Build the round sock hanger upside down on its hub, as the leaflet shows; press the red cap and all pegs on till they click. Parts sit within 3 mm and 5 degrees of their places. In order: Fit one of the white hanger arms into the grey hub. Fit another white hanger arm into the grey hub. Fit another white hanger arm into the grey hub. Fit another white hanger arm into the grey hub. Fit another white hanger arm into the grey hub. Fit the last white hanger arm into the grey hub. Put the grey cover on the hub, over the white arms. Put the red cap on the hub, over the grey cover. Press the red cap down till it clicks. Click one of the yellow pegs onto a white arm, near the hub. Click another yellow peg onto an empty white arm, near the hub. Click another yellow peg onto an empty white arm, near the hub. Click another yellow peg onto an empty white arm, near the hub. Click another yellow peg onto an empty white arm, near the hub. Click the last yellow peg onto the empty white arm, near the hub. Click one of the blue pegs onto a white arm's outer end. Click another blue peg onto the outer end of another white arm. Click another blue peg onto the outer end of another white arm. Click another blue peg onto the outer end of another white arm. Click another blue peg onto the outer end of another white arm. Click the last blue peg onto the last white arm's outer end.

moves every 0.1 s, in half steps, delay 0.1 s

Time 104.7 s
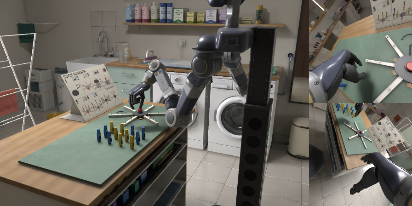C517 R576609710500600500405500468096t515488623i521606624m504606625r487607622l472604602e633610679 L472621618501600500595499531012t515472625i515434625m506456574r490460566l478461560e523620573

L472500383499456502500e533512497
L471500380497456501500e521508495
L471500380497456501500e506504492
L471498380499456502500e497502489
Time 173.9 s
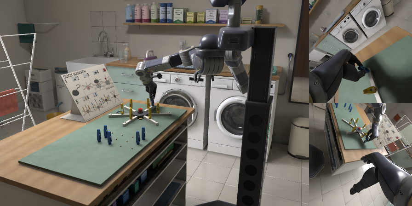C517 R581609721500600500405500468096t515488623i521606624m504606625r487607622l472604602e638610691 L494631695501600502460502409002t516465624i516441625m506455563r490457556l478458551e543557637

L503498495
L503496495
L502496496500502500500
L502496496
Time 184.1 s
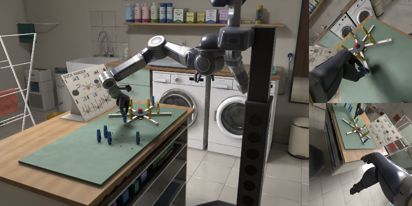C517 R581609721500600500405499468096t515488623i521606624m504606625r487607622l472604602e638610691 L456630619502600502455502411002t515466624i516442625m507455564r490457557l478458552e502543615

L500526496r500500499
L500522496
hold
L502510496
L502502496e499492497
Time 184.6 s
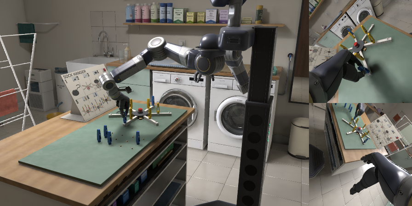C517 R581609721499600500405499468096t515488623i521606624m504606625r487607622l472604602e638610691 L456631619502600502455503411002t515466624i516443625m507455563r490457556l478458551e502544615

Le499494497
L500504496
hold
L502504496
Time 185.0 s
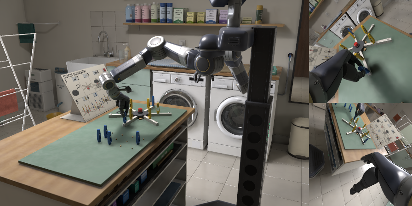C517 R581609721500600500405500468096t515488623i521606624m504606625r487607622l472604602e638610691 L456631619502600502456502410002t516466624i516443625m507455563r490457556l478458551e502543615

Lt501491498i502510497
Lt500497499i500503499
L502506496t500501500i500499500
Lt500502500i499498500
L501500498t501500500i500500499
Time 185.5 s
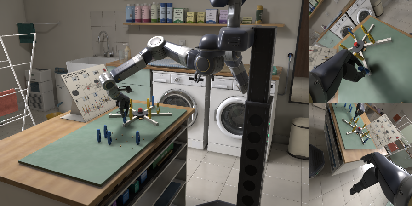C517 R581609721500600500405500468096t515488623i521606624m504606625r487607622l472604602e638610691 L456631619502600502456502410005t515467624i516441625m507455563r490457556l478458551e502543615

L501486498t500501500i500499500
L498470495t500505500i499494500m500500501r500500501l500500501
L493458480t499506500i499492500m500502504r500502504l501501504
L482454461t500503500i500494500m500503505r500501503l501501503
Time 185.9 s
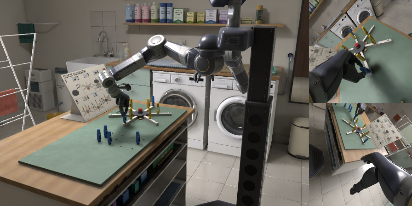C517 R581609721500600500405500468096t515488623i521606624m504606625r487607622l472604602e638610691 L455626618502600502455502411011t515472624i515436625m507456564r490458557l478459552e502540615

L465472429499498502500i500498500m500500505r500502506l501502505e466494461
L449490405m500500503l500500503e452510442
L440500391499500502500m500500502r500500504l500500503e440524425
L440502388m499500502r500500502l500500502e443528415
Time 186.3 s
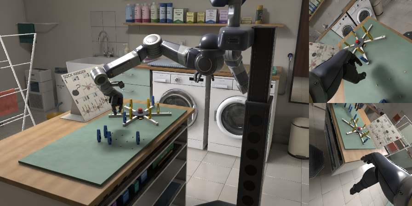C517 R581609721500600500405500468096t515488623i521606624m504606625r487607622l472604602e638610691 L445622599501600501456501410012t515472624i515433625m507457569r490460563l478460557e493542603

L450506403499500502500m499500502r500500502e456528422
L463514426m500500502r500500502e468528433
L481518456m500500502r500500502l501500501
L493520480m500500502
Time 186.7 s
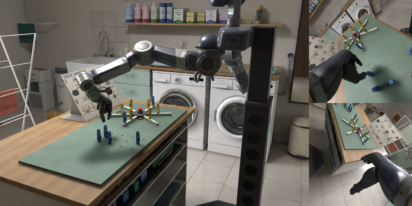C517 R581608721500600500405500468096t515488623i521606624m504606625r487607622l472604602e638610691 L437624583500600500456500410012t515472624i515433625m506457571r490459565l478460558e486546590

L498512495m500500502
L501504498499500502500l500501501
Lm500499502
hold
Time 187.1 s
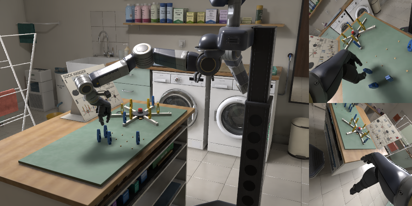C517 R581609721500600500405500468096t515488623i521606624m504606625r487607622l472604602e638610690 L436627582500600500456500410012t515472624i515433625m506457573r490460566l479461559e484549588

hold
L501506498
L501516498
L503528499
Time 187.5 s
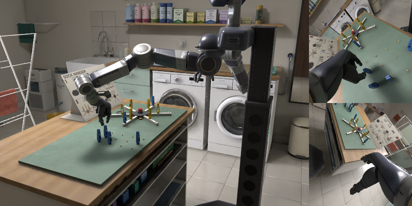C517 R581609721500600500405500468096t515488623i521606624m504606625r487607622l472604602e638610691 L436628582500600500456500410013t515472624i515433625m506457574r490460566l478461560e484550587

L502534501t500497500i500504500
L502530501t500496500i500505500
L501520498i500505500
Lt500497500i501505500
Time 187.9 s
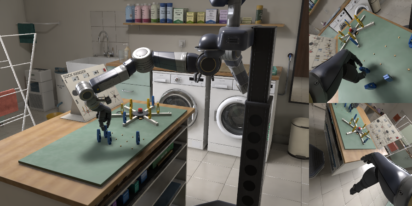C517 R581608721500600500405500468096t515488623i521606624m504606625r487607622l472604602e638610691 L436634582500600500456500410008t515470624i515437625m506456574r490460566l478461560e484553587

L503502499t500497500i501505500
L503500499t500497500i501505500
Lt499499500
Lt500497499i500504498m500500499r500500499
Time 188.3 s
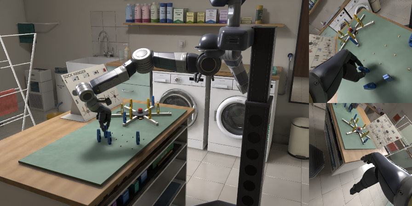C517 R581609721500600500405500468096t515488623i521606624m504606625r487607622l472604602e638610690 L436635582500600500456500410004t515468624i516441626m506456574r490460566l478461560e484554587

Lt501493498i501508497m500500497r500500497l501499498
L501496498t501489496i501510496
L503484499t501491497i501508497m500500497r500500497l501500497
L504468505500498500500m500500497r500500497l501500497
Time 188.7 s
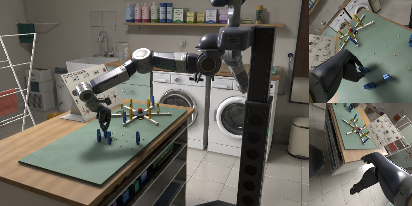C517 R581608721500600500405500468096t515488623i521606624m504606625r487607622l472604602e638610691 L436634582500600500456500410002t515467624i516443625m506456571r490459563l479461558e484554587

L505440525500494500500t500493498i501507498m500500497r500500497e510454524
L508418552500486500500m500500497r500500497l500500498
L515410583500476500500m500500497r500500497l500500498
L518414607500470500500t501493499i501507498m500500497l500500498
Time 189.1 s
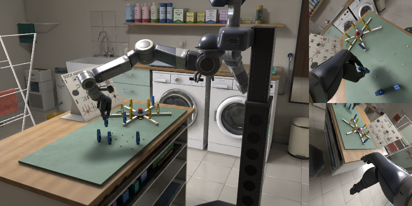C517 R581608721500600500405500468096t515488623i521606624m504606625r487607622l472604602e638610691 L437618593499600500466500406003t515467624i516442625m507456568r490460560l479461554e490541597

L520438620500466500500m500500497r500499498l500499498e561442573
L520464624500466500500e562458567
L518484623500466500500e562474563
L517496620500464500500i501506498m500499499r499499499l500499499e562486558
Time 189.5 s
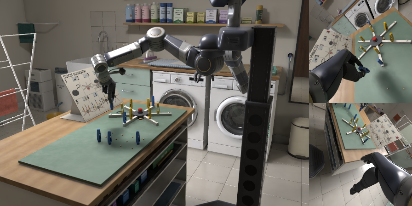C517 R581609721500600500405500468096t515488623i521606624m504606625r487607622l472604602e638610691 L441609618499600500488500401003t515467624i516442625m507456565r490459558l479460553e500532609

L519500621500464500500e562494554
L520498624502466501500e562498549
L520498624502466501500t501494498r500499500e562504545
L519500621502464501500e559516543
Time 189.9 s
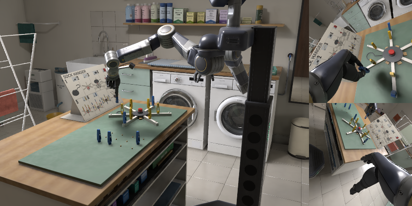C517 R581609721500600500405500468096t515488623i521606624m504606625r487607622l472604602e638610691 L445609649500600499518499402003t515467624i516442625m507455564r490458557l478459552e517530624

L517506620500464500500e553524537
L516514622500464500500e548534533
L517534620501466503500e538554531
L518554614501468503500e530570525
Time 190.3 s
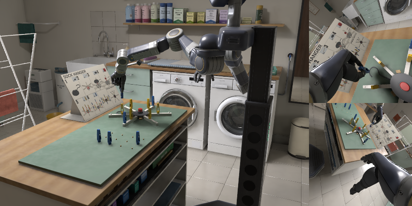C517 R581609721500600500405500468096t515488623i521606624m504606625r487607622l472604602e638610691 L448611673500600499541499409003t515467624i516442625m507455564r490458557l478459552e526535630

L515564590502474501500
L510564562502482501500
L505548530499490502500
L501530507500496500500
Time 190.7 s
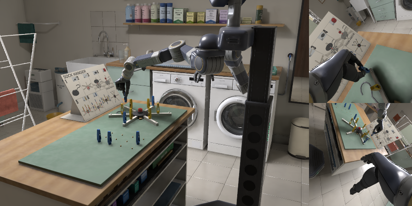C517 R581609722500600500405500468096t515488623i521606624m504606625r487607622l472604602e638610691 L451624692500600499556499417003t515467624i516442625m507455564r490458557l478459552e529550634

L499514497502498501500
hold
hold
hold
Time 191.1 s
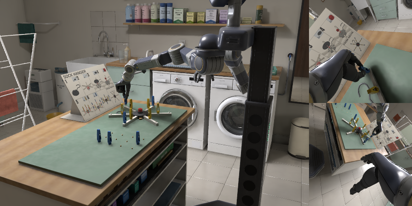C517 R581609721500600500405500468096t515488623i521606624m504606625r487607622l472604602e638610691 L451627692500600500557500418003t515467624i516442625m507455564r490458557l478459552e529553634

hold
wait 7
L500496496
hold
L502498496
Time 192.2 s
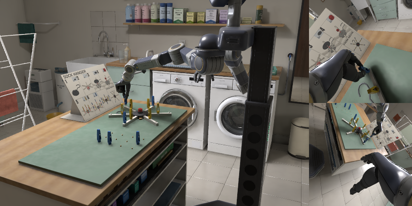C517 R581609721500600500405500468096t515488623i521606624m504606625r487607622l472604602e638610691 L451627692500600500557500418003t515467624i516442625m507455564r490458557l478459552e529553634

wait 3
L503500495500498500500
L503502495
L502504496
L499504497
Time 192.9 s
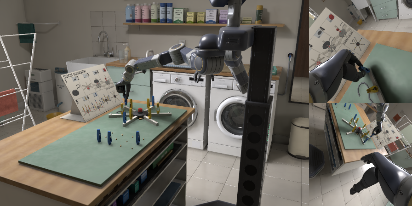C517 R581609721500600500405500468096t515488623i521606624m504606625r487607622l472604602e638610691 L451627692500600500558500419003t515467624i516442625m507455564r490458557l478459552e530553634

L497504496
L499504497
L502504496
hold
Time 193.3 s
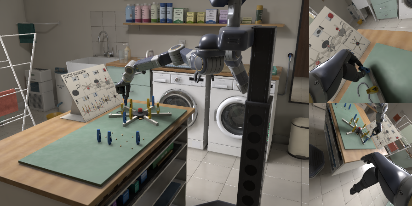C517 R581609721500600500405500468096t515488623i521606624m504606625r487607622l472604602e638610691 L451629692500600500558500419003t515467624i516442625m507455564r490458557l478459552e529554633

hold
hold
L501510498t502489497i502509497
L502516496t502488496i502511496m500500499r500500499
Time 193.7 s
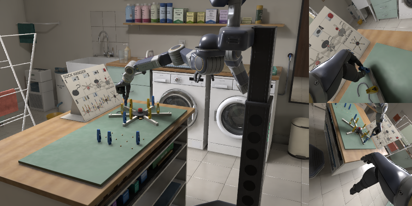C517 R581609721500600500405500468096t515488623i521606624m504606625r487607622l472604602e638610691 L451629692500600500558500419003t515467624i516442625m507455564r490458557l478459552e529554633

L503520495t502488496
L503526495r500499499l500499499
Lm500500499
hold
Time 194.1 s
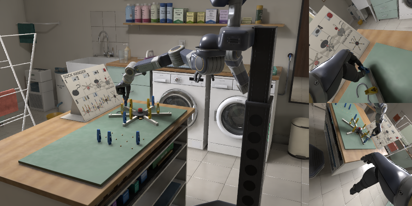C517 R581608721499600500405499468096t515488623i521606624m504606625r487607622l472604602e638610691 L451630692499600500558501419002t516466623i516442625m507455564r490457557l478459551e528556633

L502506496
L503500495
L503500495e500494500
Le496496500
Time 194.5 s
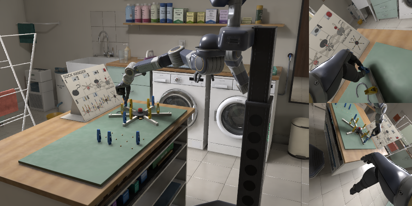C517 R581609721500600500405500468096t515488623i521606624m504606625r487607622l472604602e638610691 L451631692500600500558500419003t516466623i516442625m507455563r490457556l478458551e528556633

hold
hold
L504498497
L505494498500502500500
